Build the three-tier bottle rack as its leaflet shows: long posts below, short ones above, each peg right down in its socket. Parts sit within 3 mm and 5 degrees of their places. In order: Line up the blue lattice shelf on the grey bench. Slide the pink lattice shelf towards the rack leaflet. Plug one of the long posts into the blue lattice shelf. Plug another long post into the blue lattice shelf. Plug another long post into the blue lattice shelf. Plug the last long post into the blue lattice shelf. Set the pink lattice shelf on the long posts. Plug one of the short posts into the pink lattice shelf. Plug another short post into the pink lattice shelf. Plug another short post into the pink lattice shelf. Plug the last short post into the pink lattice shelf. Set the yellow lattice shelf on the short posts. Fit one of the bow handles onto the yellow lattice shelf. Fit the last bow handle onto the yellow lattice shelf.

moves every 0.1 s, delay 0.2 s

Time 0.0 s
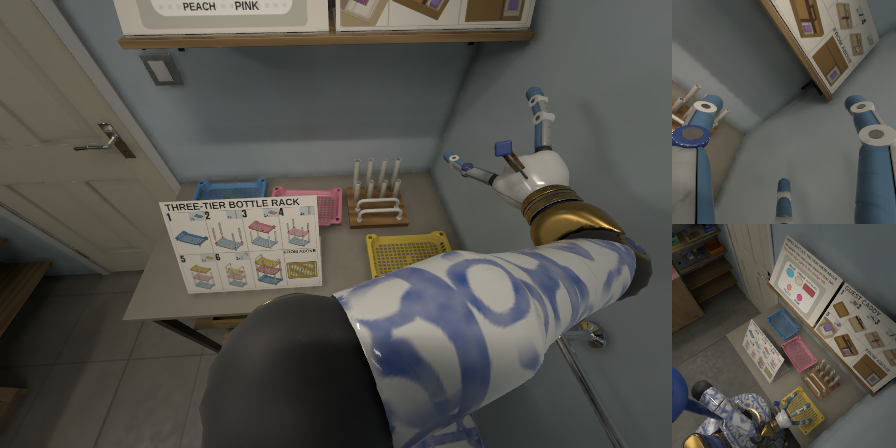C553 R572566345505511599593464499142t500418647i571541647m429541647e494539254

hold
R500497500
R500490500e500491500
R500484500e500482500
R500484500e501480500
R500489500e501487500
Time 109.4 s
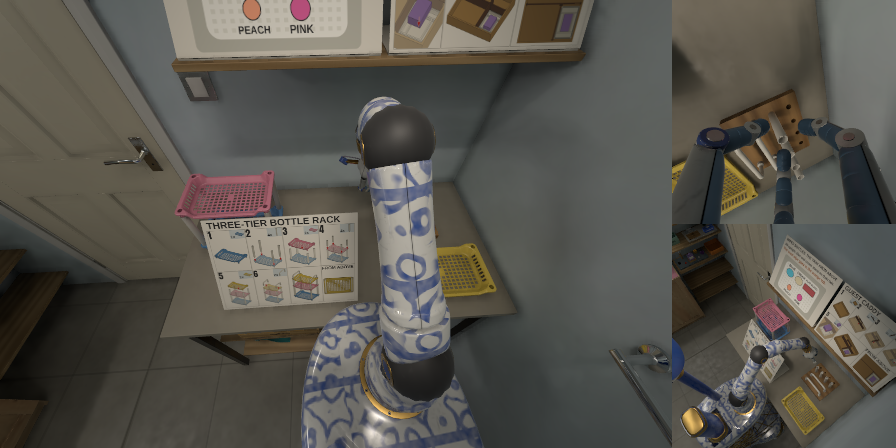C553 R532651410519595526569469565038t500473647i523513647m477513647e519551323

R521512503488510498500
R522515503490508501500
R520515501495504504500
R515514500499501506500
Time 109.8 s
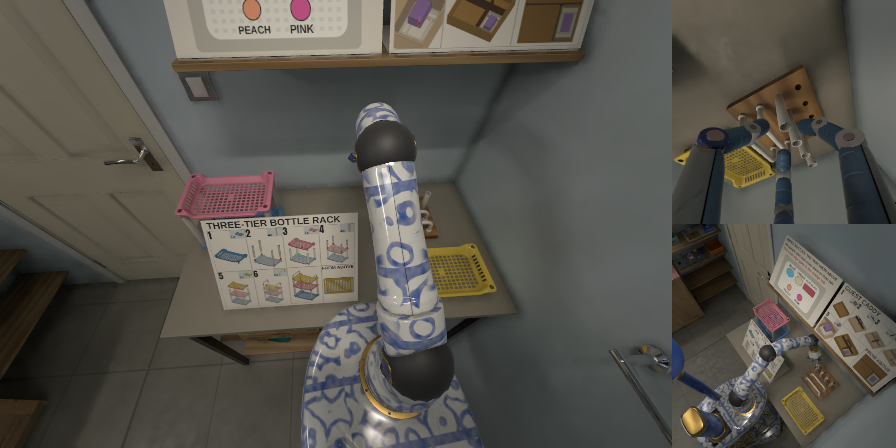C553 R541655411527596503577477559038t500473647i523513647m477513647e519563334

R508508499501500505500
hold
hold
hold
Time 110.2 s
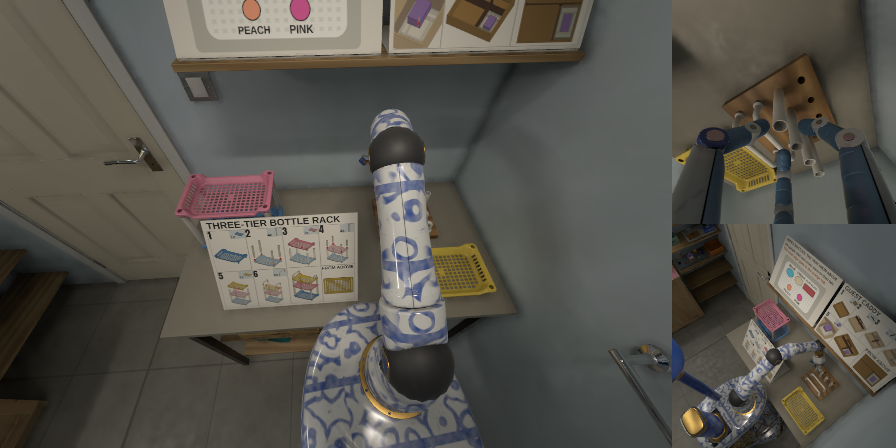C553 R547661411521598497581485557038t500473647i523513647m477513647e525568338

R500510500
R500521500
R500527500
R500529500
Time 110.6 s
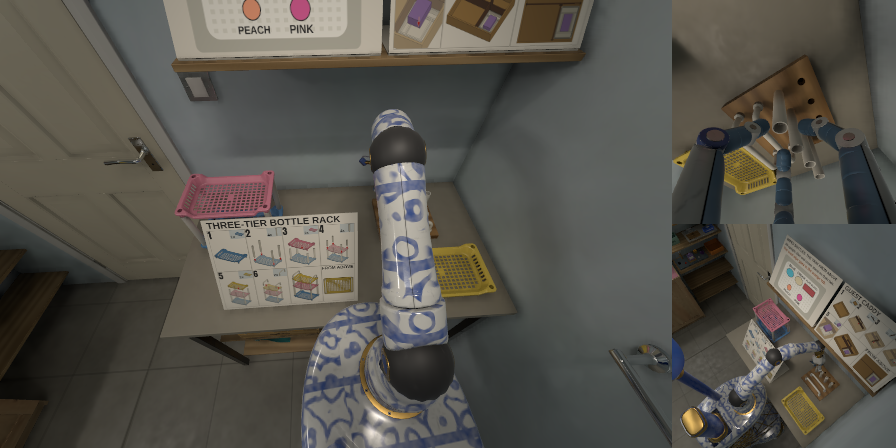C553 R547663412520598498581485557038t500473647i523513647m477513647e525568339

R500531499
R499530499t500503500i497498500m503498500
R499527500t500505500i495497500m505497500
R500522500t500505500m505497500
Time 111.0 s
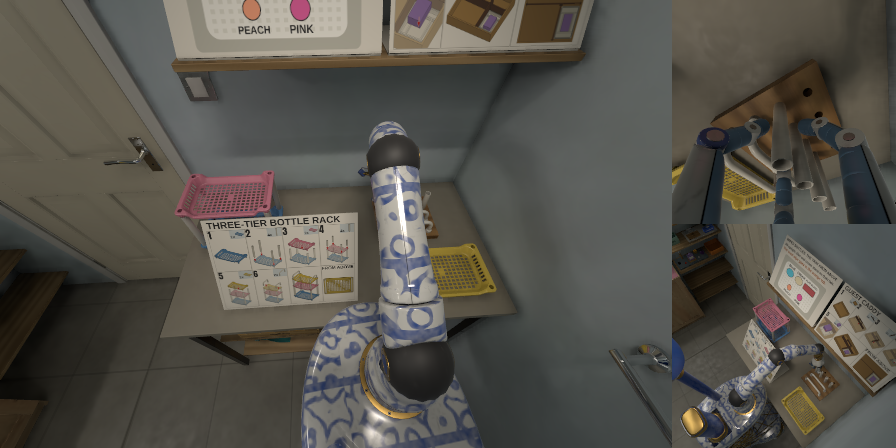C553 R547674411520598498581485557038t500473647i523513647m477513647e525574342

R500512500t500505500i495497500m505497500
R500504500t500505500i495497500m505497500
Rt500505500i495497500m505497500
Rt500505500i495497500m505497500
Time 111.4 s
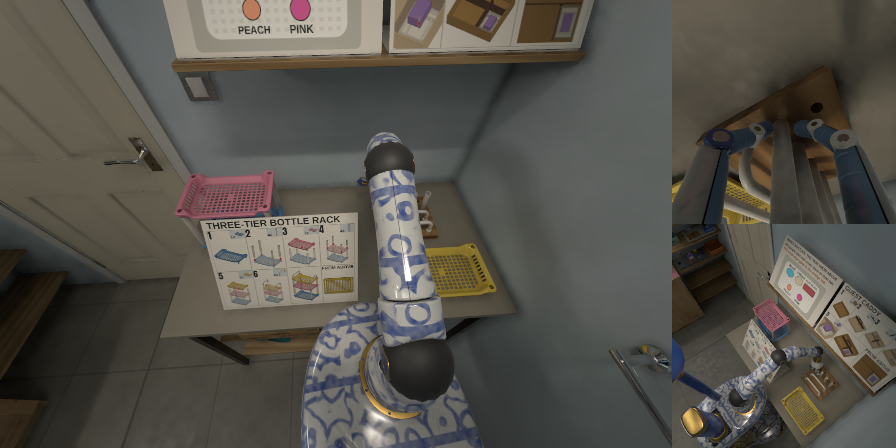C553 R546685411520598498581485557026t500478647i518511647m482510647e525579345

R500499500t500500499i495497500m501499500
Rt500502499i498499499m502499499
Rt500507497i493496496m509495495
Rt500512495i488493492m515492492
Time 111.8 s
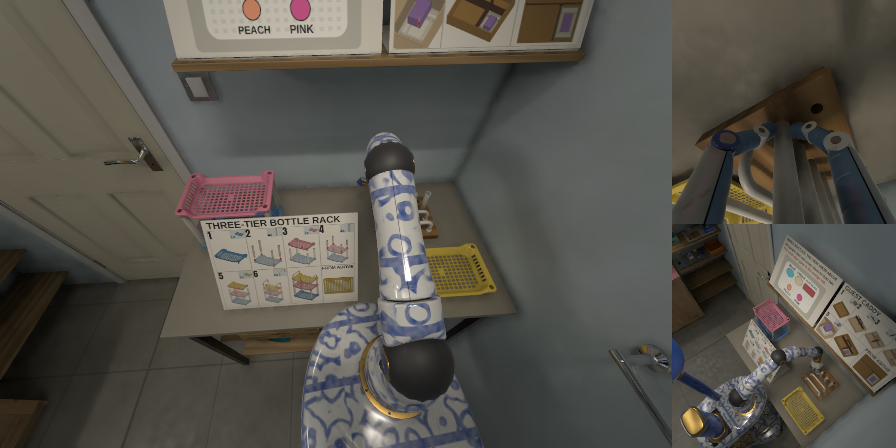C553 R546685411520598498581485557018t500482647i514508648m485508648e525579345

Ri488493493m514492493
Rt500510496m512492493
R500498500i489494494
R500490500
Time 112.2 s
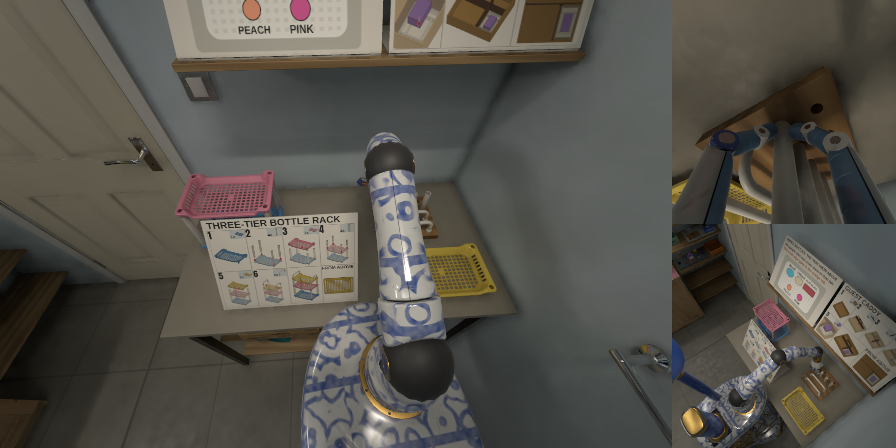C553 R546685411520598498581485557015t500483646i512507646m487508647e525579345

R500480500
R500470499
R500463498
R500459493505500499500t500511495i488493493m512491493
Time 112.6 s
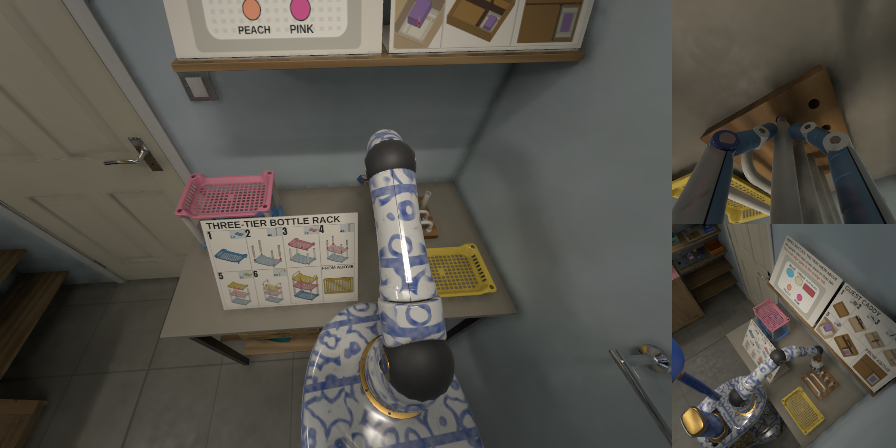C553 R546681411520598498581485557015t500483647i512507646m487508647e525576343

R498460487510499499500t500512494i487493492m513490492
R492464487512496499500t500510496i489494494m511491494
R487470491512492499500
R482473495511488500500
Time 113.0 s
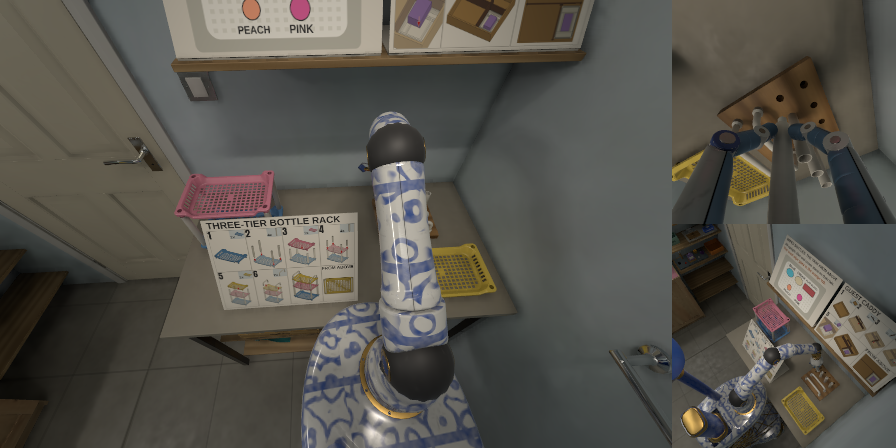C553 R546664409521598506580479556015t500483647i512507646m487508647e523562334

R481475498510487501500t500511495
R481475499510486501500m512491493
R480475499510486500500t500513494i487493493m514490492
R480475500510486500500t500511495i489494494m512491493
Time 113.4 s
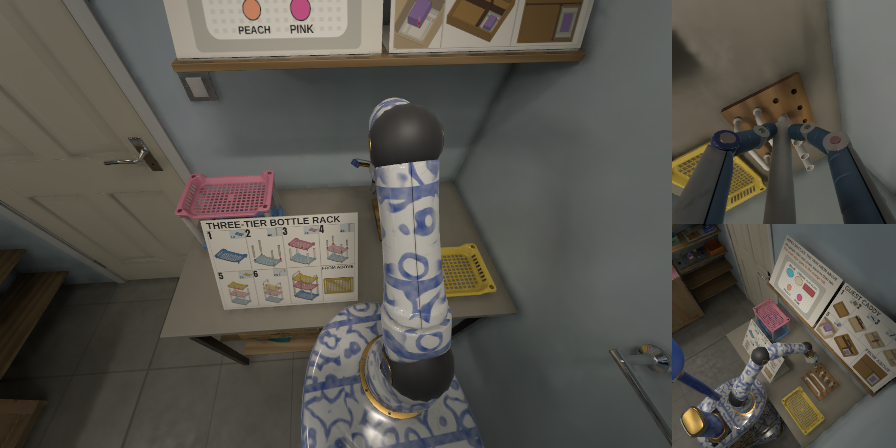C553 R539651407518595527571469563015t500483647i512507646m486507647e522548321

R480476500510486501500i490494495m511491494
R481476500510486501500t500512494i489493493m513490492
R481476500510486501500t500511495i489494494m512491493
R481477500509486501500t500513494i488493493m514490492
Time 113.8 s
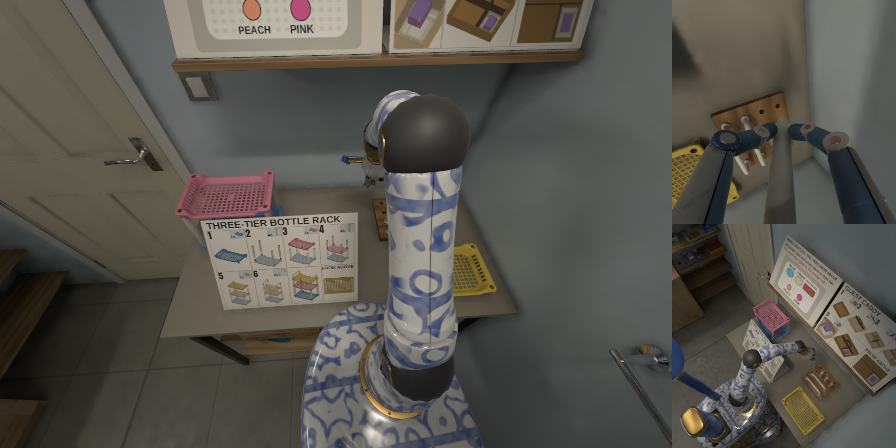C553 R530640407510589544556458571015t500483647i512507646m486507647e523541310

R482478500509487500500t500511495i489494494m512491493
R486482499507490500500i490494495m511491493
R491488499505493501500
R495494501503496501500
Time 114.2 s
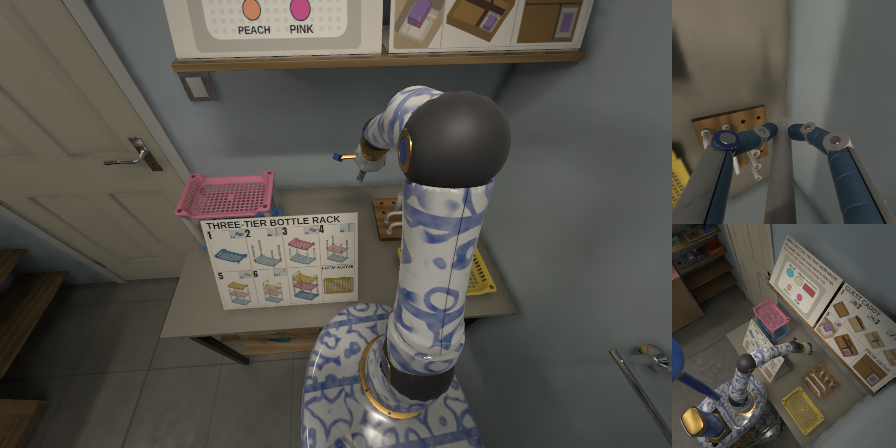C553 R521629407499582558541448575015t500483647i512507646m486507647e527536301

R498498501
hold
hold
hold
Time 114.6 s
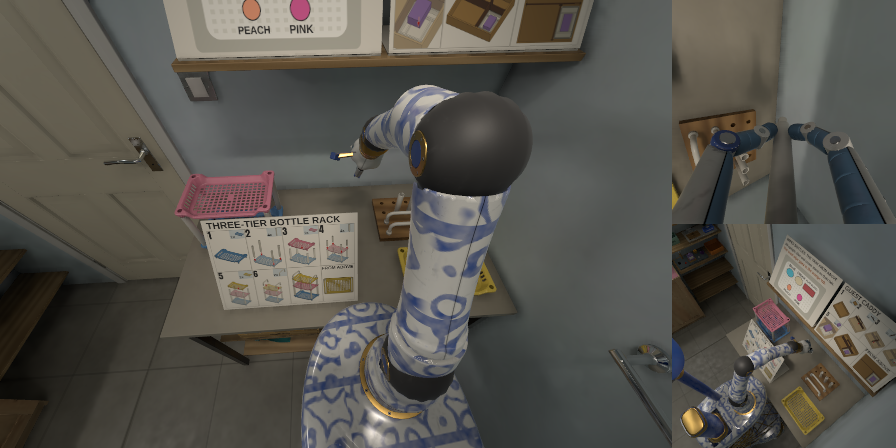C553 R518626408495579561536444575015t500483647i512507646m486507647e528535298

B500502500
B501507500
B501514500
R498500500 B502522500
B502529500
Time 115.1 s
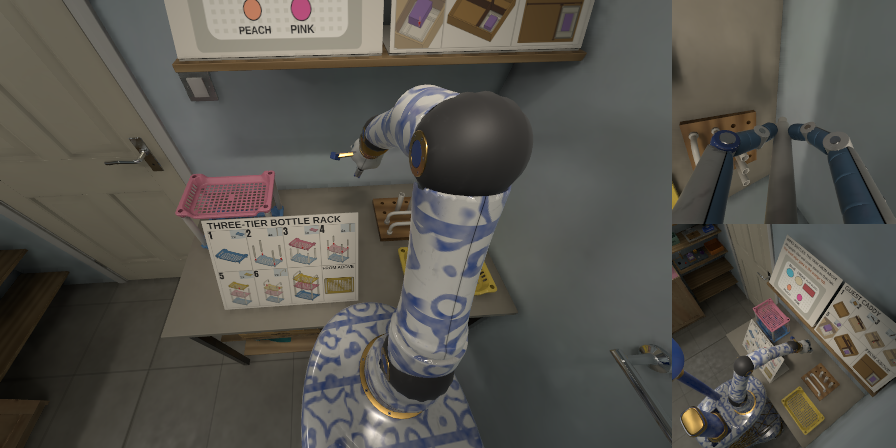C553 R518626408495579561537444575015t500483647i512507646m486507647e527535298

B503536500
B504541500
B504546500
B504549500
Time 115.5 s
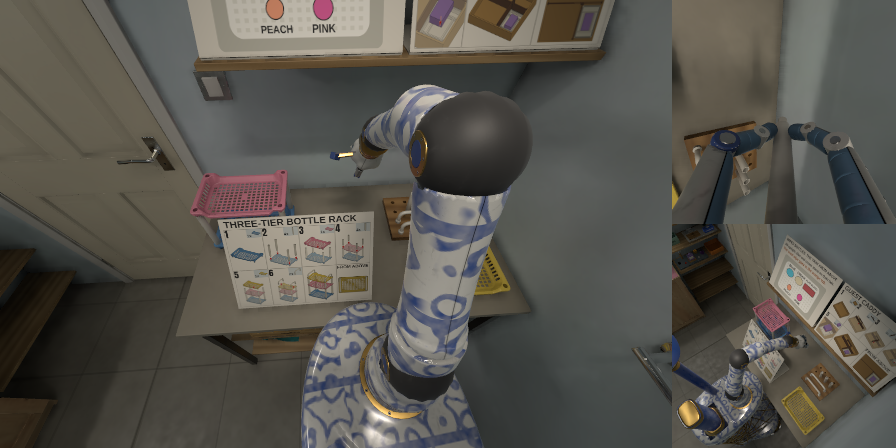C553 R518626408495579561537445575015t500483647i512507646m486507647e528535298

B504552500
B504554501
B504554501
Ri491493495m510490494 B505554500
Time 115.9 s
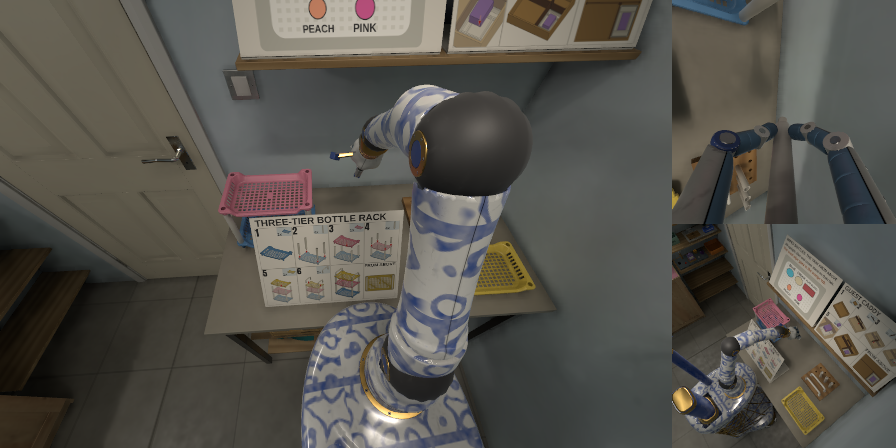C553 R518626408495579561537444575015t500483647i512507646m486507647e528535298

B504551500
B504547500
B504544500
B503538500
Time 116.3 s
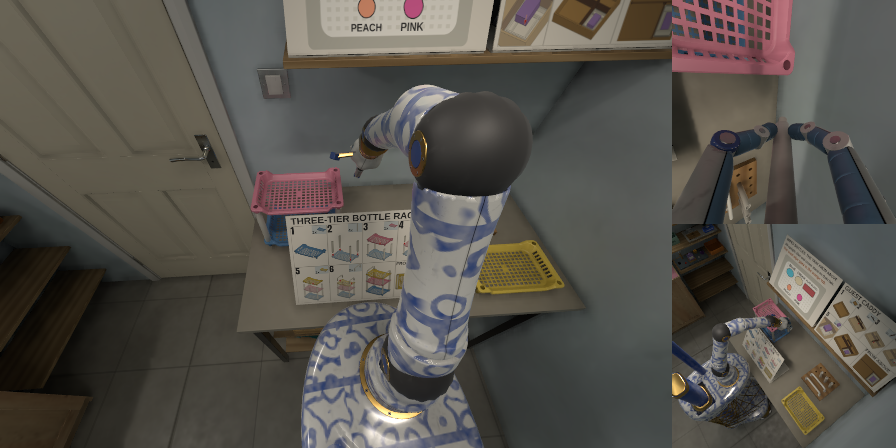C553 R518626407495579561537444575015t500483647i512507646m486507647e529535298

B502533500
B502526500
B502519500
B501511500
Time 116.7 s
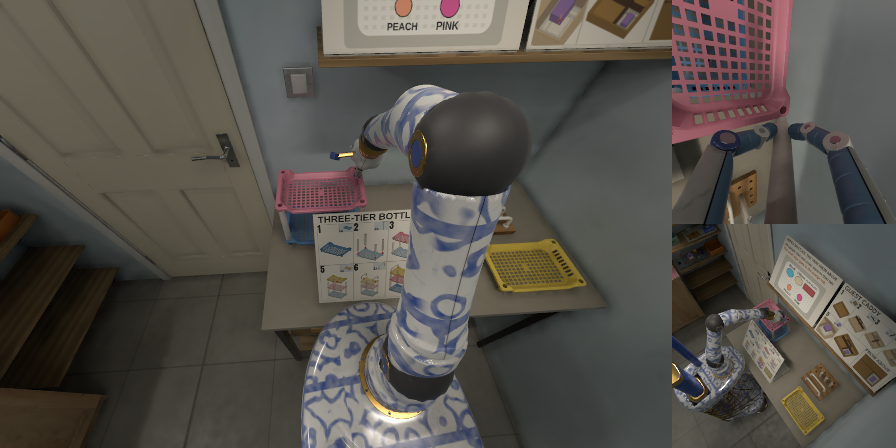C553 R518626408495579561537444575015t500483647i512507646m486507647e529535298

hold
hold
hold
hold
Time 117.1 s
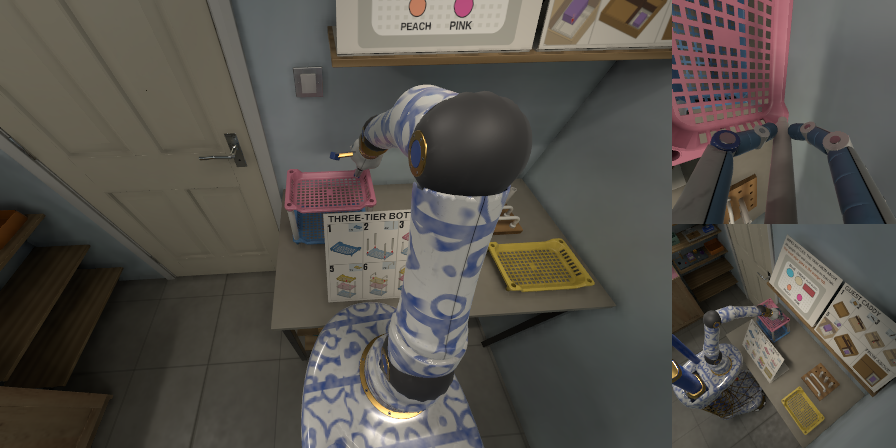C553 R518626408495579561537444575015t500483647i512507646m486507647e528535298

hold
hold
R495499500500497498500
R490498500501493496500
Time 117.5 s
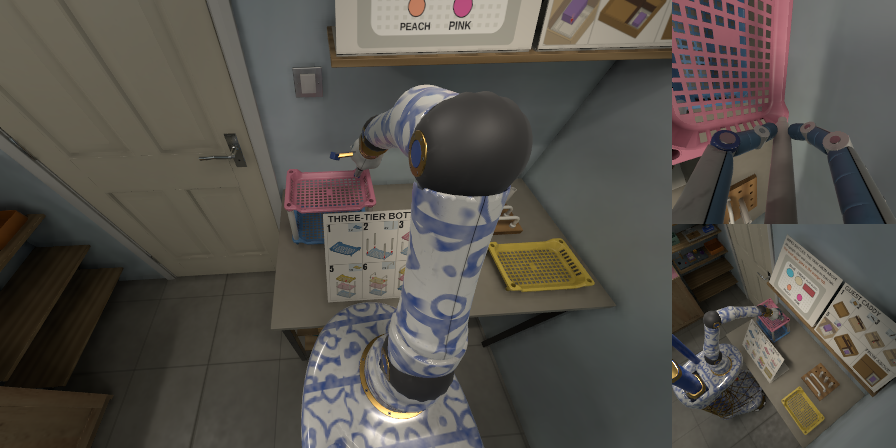C553 R518626408495579561537444575015t500483647i512507646m486507647e528535298

R485497500501489495500
R482497499501487493500
R480497500502486492500
R478496500502485492500
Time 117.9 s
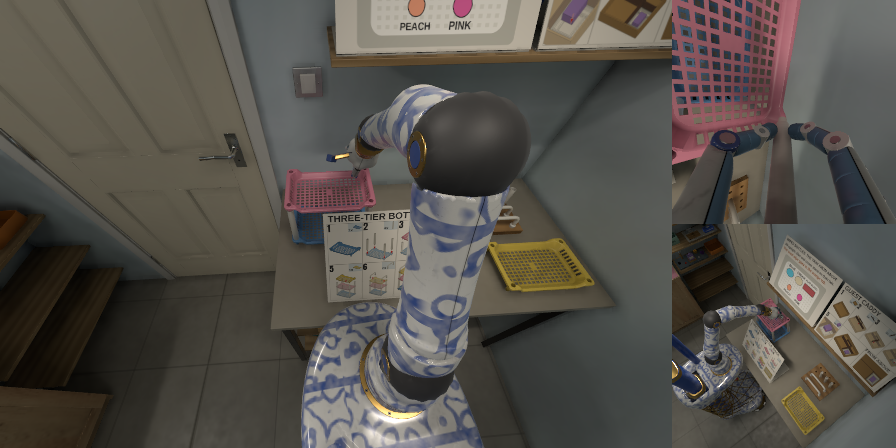C553 R514625407493579561526442577015t500483647i512507646m486507647e528535298

R477496500501484492500
R477496500501484492500
R478497500501484493500t500512494i491495495
R478498499501484493500
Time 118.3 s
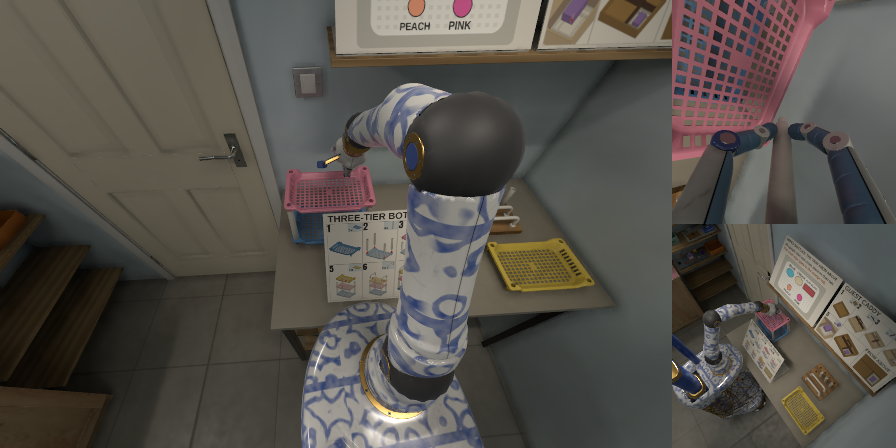C553 R504624407489578561501439579015t500483647i512507646m486507647e527535299

R479499500500485492500
R478499500499485492500
R478499500498484492500
R479500500498484493500
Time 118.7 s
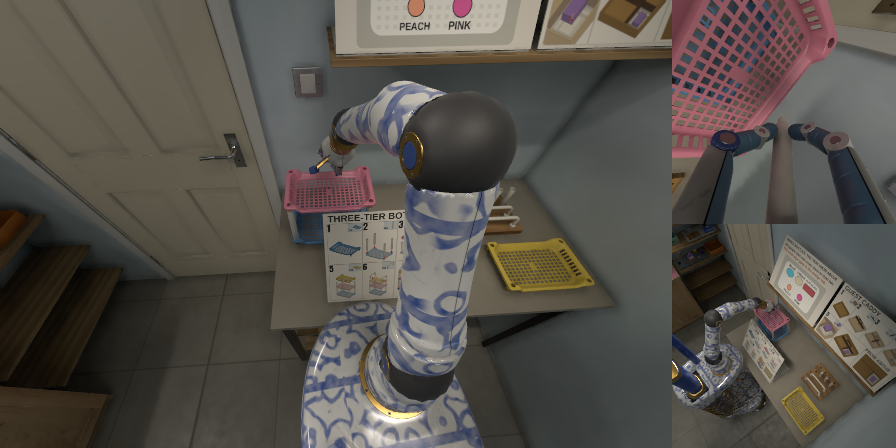C553 R494623407484579559475439576015t500483647i512507646m486507647e526536300

R480501500497485493500
R479502500496485492500
R479502500496485492500
R480503500496485493500
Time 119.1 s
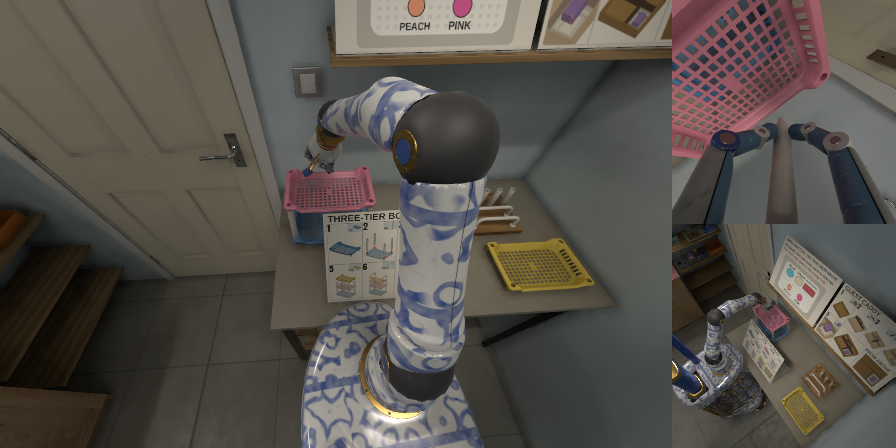C553 R485623407481583552451446569015t500483647i512507646m486507647e525538305

R481504501496486492500i492494496
R480503501495486492500
R479503501495485492500
R479503501495485492500
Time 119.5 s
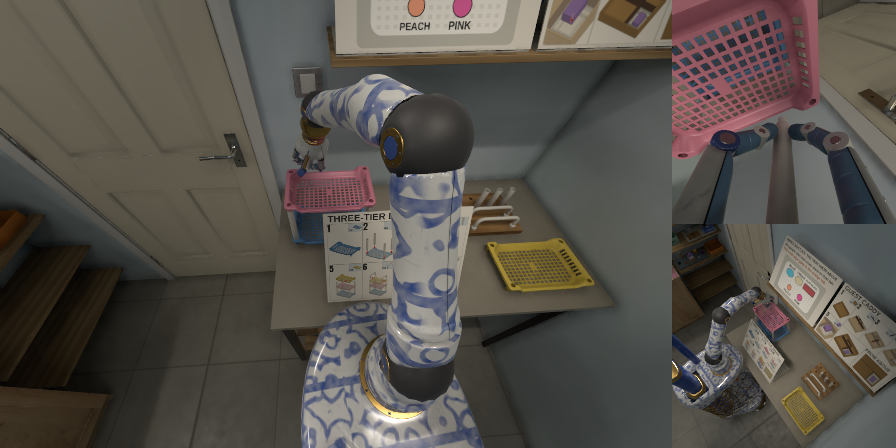C553 R476625407481589542431458558015t500483647i512507646m486507647e523542311

R481504501495486493500
R481504503495488493500
R482504511494492494500
R484505518493495495500
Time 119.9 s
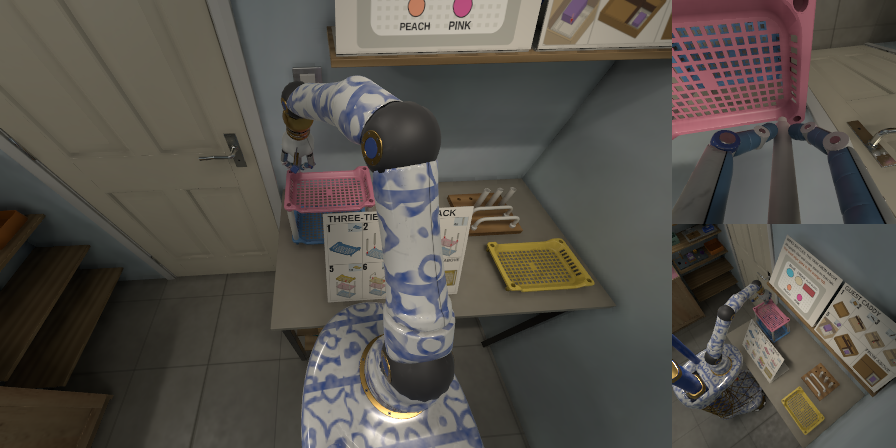C553 R467627407484594531415471544015t500483647i512507647m486507647e519548319

R488506520493498496500
R491505518495500497500t499513493i490492494m512489492
R494503511497500498500t499514493i488491493m514488492
R498501505t499515492i487490491m515487490
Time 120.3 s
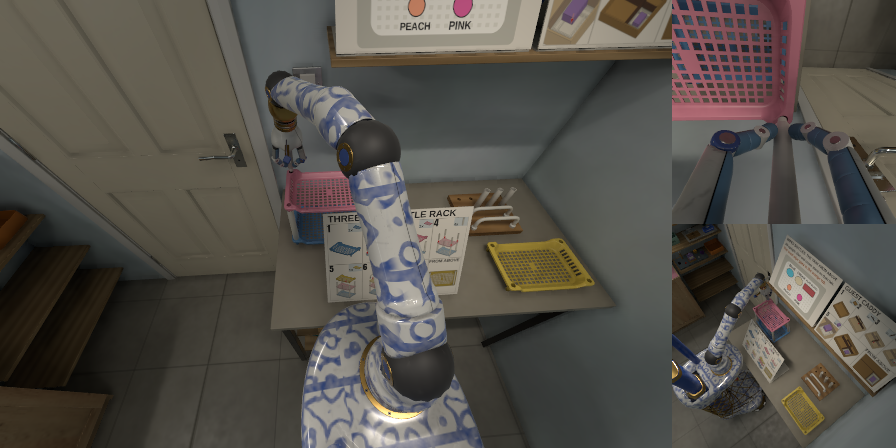C553 R460629413490598520409483538015t500483647i512507647m486507647e510562331

Ri487491492
hold
Rt499511495i493494496m510491494
hold
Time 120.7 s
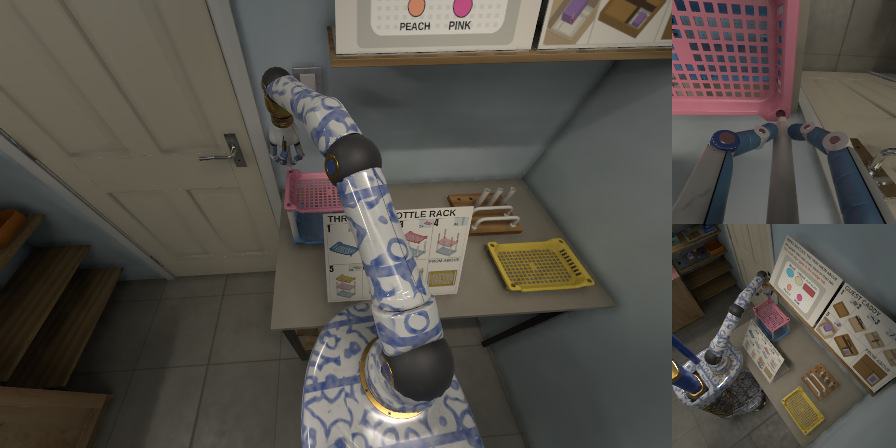C553 R459630416492598517409486539014t500483646i512507646m486507647e506569335

R500500500
R500501499500500498500t499512494
R499502497499500496500
R499504498
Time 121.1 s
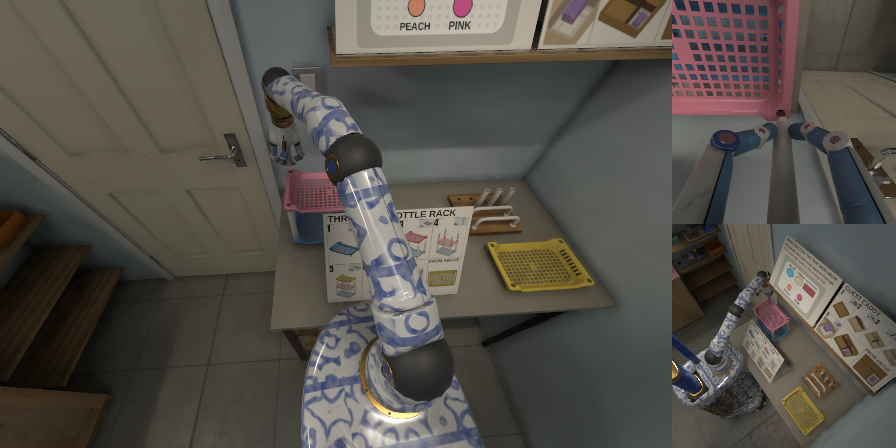C553 R459630416492598517409486539015t500483646i513507646m486507647e507569335

R500505500500500499500
R501505500
R500505499
R500505500
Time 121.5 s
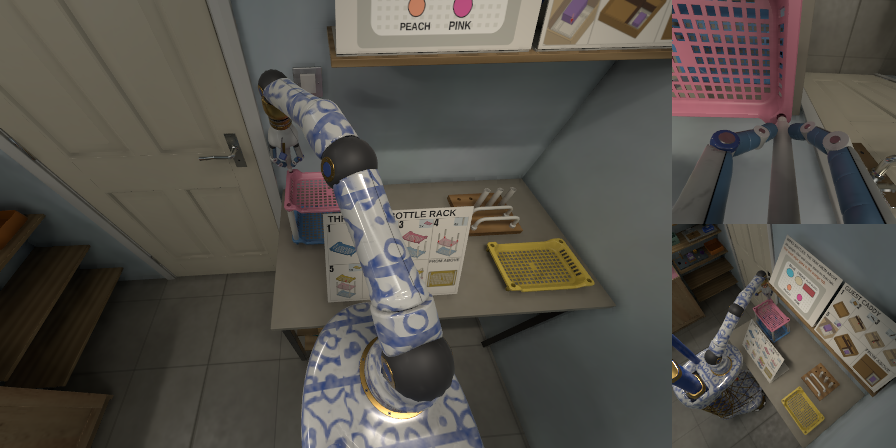C553 R459632415496599516408490539015t500483646i513507646m486507647e505570335

R500505500
R500505500
R500505500
R500505500
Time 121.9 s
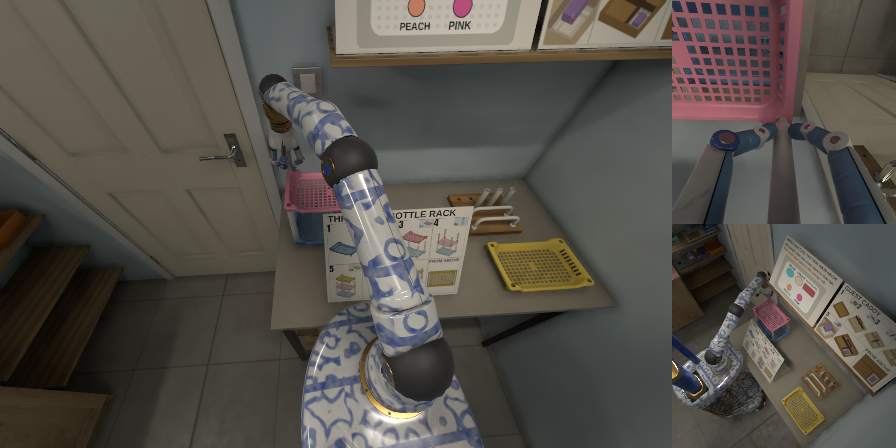C553 R459635415496599516408490539015t500483646i513507646m486507647e505570335

R500506500
R500505500
R500503500
R500500500t499513494i491494495m511490493
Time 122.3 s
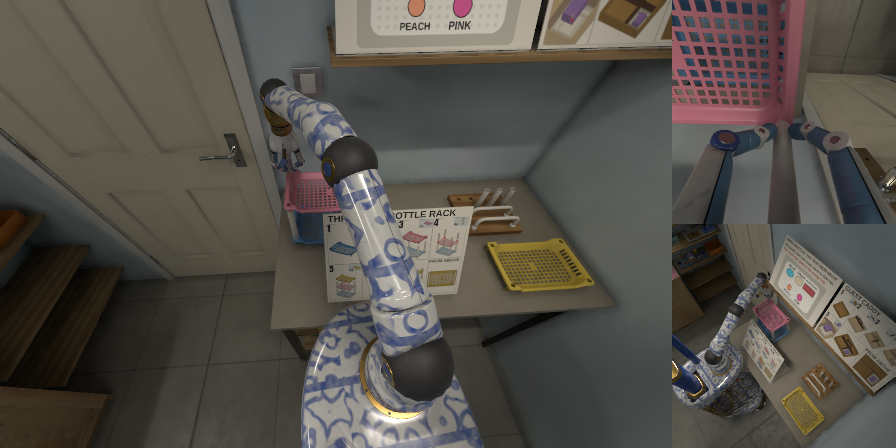C553 R459637415496599516408490539015t500483646i513507646m486507647e505570336

Ri490493495m512489493
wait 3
R500500500
Rt500510495i493495496m509492494
Rt500503499i498498499m503497499
Rt500499500i501500500m499500500
Rt500499500i501501500m499501500
R500500500t500499500i502501500m499501500
Rt500498500i502501500m498501500
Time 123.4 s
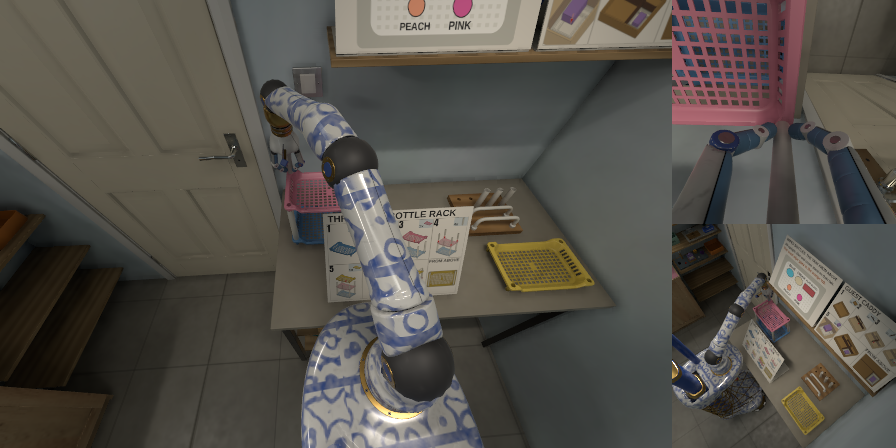C553 R459637415496599516408490539018t500481647i513507647m485508647e505570336

Rt500494500i506503500m494503500
Rt500489500i510506500m490506500
Rt500490500i511507500m490506500
Rt500494500
hold
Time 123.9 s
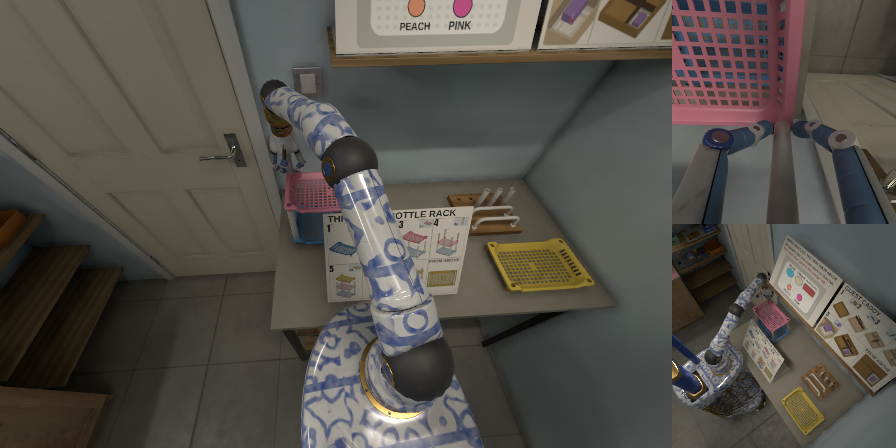C553 R459637415496599516408490539031t500475647i519510647m480511647e505570336

Rm499501499
hold
R500499500
hold
hold
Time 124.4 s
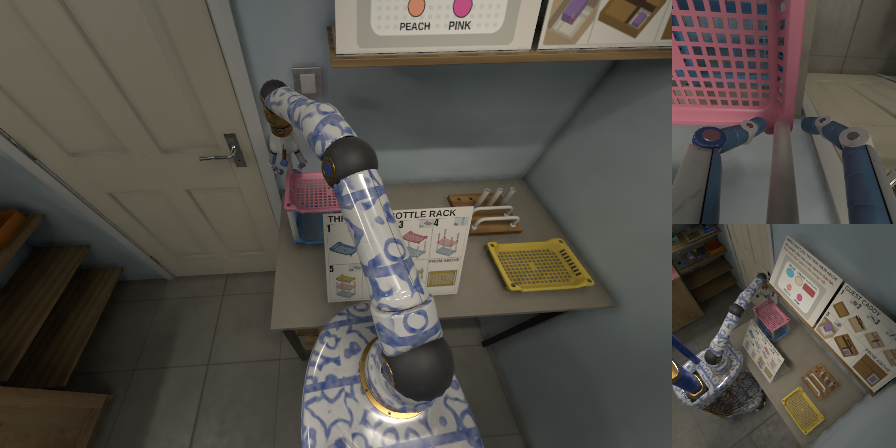C553 R459637415496599516408490539046t500469647i527515647m473515647e505570336

hold
R500499500
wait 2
R502500499
R509499496
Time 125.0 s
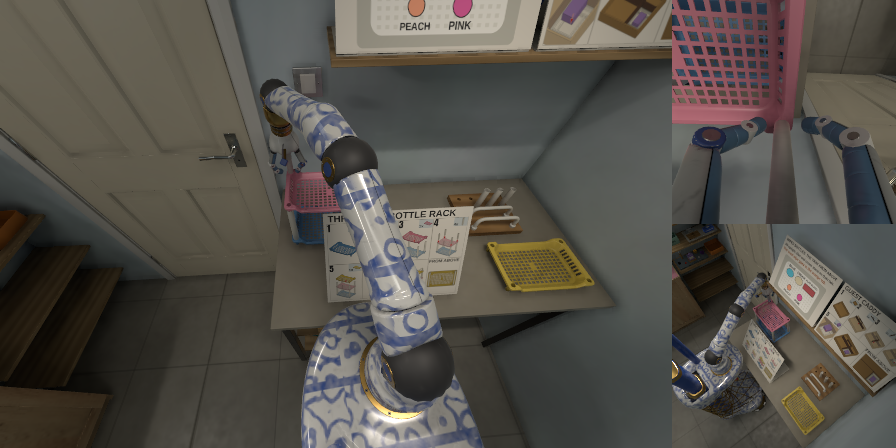C553 R459637415496599516408490539046t500469647i527515647m473515646e505571336

R517498492
R525496489501500501500
R530494487502500503500t500504500i497498500m502499500
R538492487504498503500t500503499i497498499
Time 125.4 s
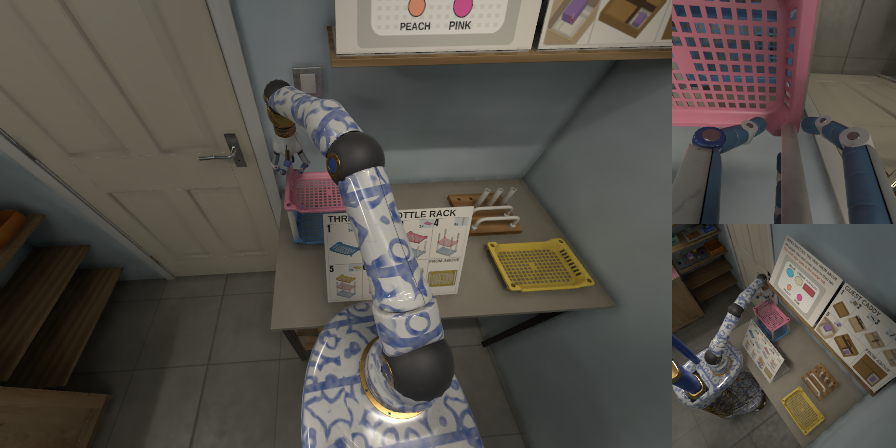C553 R462637413496599517408489539046t500469647i527516647m473515646e508566334

R544493489506495502500t500507498i491495497m508496498
R546496494509493500500t500501500i499500500m500500501
R546499498511491497500t500504499i495497499m505497499
R545501499511491495500t500499501i502501501m499500501
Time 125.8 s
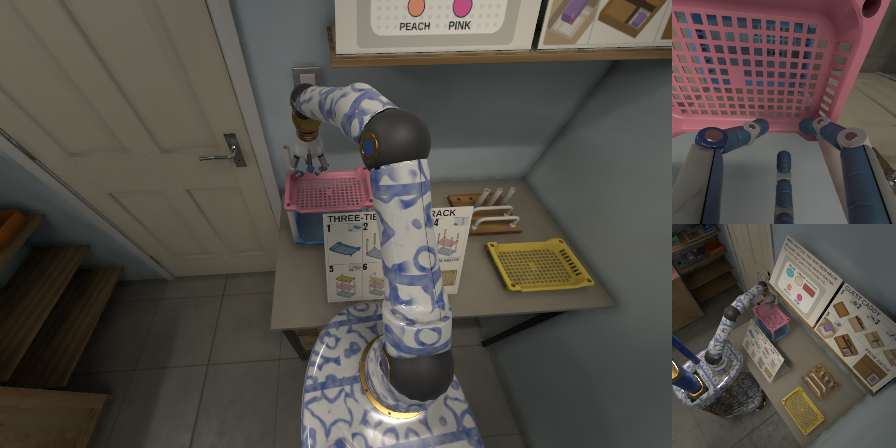C553 R478634409491597523408483534038t500473646i523513646m476514646e521552324

R542501499511491496500i502501501
R534500499509493497500
R523500499506495497500m499501500
R511500500
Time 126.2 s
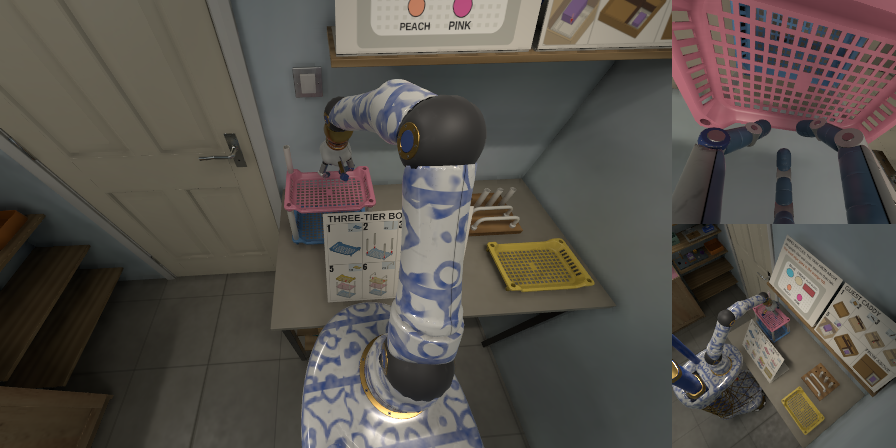C553 R498634409491592538403483518035t500474646i522513646m478513646e531543314

hold
hold
hold
B500498500
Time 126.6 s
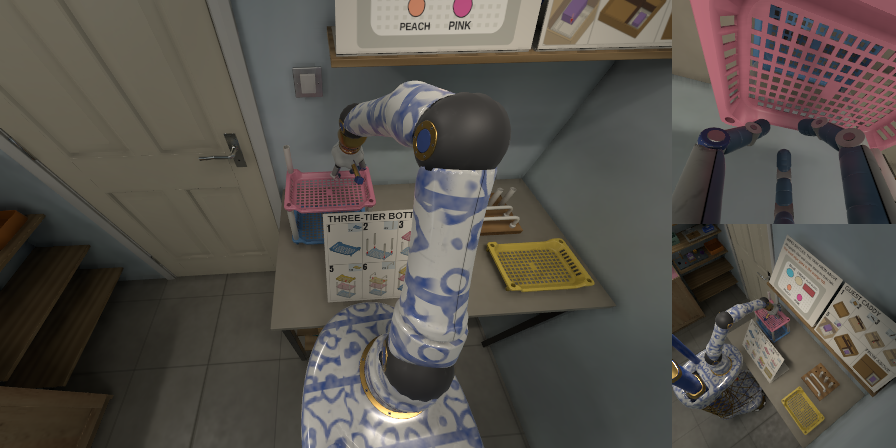C553 R504634409492590543402485513037t500473647i523513647m477514646e533541311

B499490500
B498480500
B498471500
B497463500
B497456500
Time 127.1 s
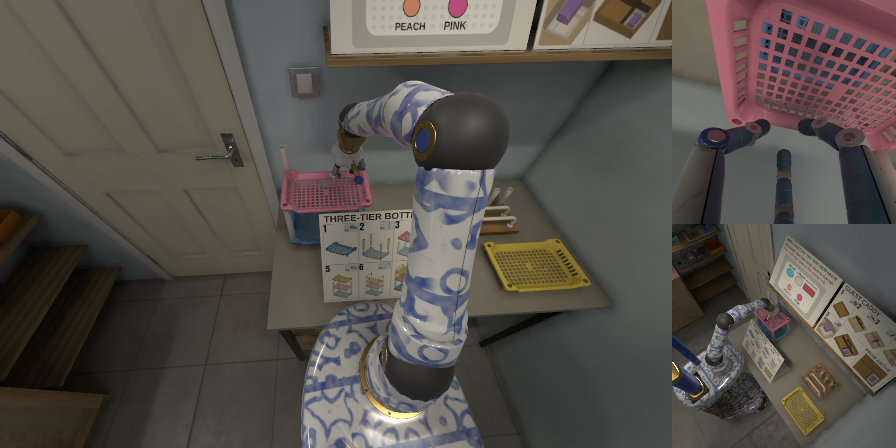C553 R504634409492590543402485513037t500473647i523513647m477514646e533541311

B496451500
R501500500 B496449501
B496451501
B496453500
